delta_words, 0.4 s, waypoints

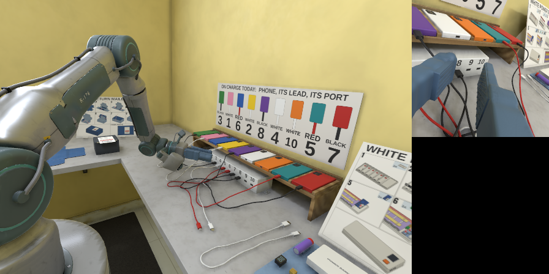R 25 307 754, 98 14 -14, -13 -7 -99, 30. Base. Camera 426, 1 28 96, 100 -4 0

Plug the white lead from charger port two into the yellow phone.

R right 17 up 23 away 93 tipaway 2 ccw 26 tipright 4 B500500500
